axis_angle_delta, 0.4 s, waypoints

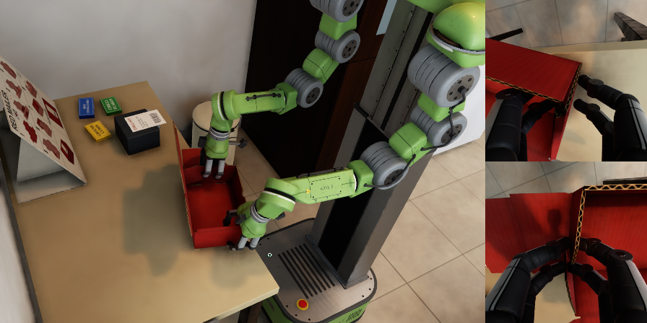R 465 -141 41, 14 -1 -99, 29 96 3, 0, tips 18 0 144, 18 13 144, -18 7 143, -18 -7 143. L 499 96 31, 21 -32 -92, 18 94 -28, 26, tips 19 22 147, 18 -20 146, -18 -23 146, -18 19 146. Base. Camera 937 717 1062, -40 -59 -70, -87 47 11

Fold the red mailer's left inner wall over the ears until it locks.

right position: 0.9 0.5 0.1; rotation: -0.06 -0.02 1.00 5.5; thumb: 0.1 1.3 -0.8; index: 0.0 -1.5 -0.6; middle: 0.0 -1.1 -0.5; ring: 0.0 1.1 -0.5
left position: -1.3 0.3 0.1; rotation: 0.65 0.68 0.36 6.3; gripper: 2.5; thumb: 0.0 0.0 0.0; index: 0.1 0.1 0.0; middle: 0.0 0.1 0.0; ring: 0.0 -0.1 0.0
base: 0.0 0.1 0.0
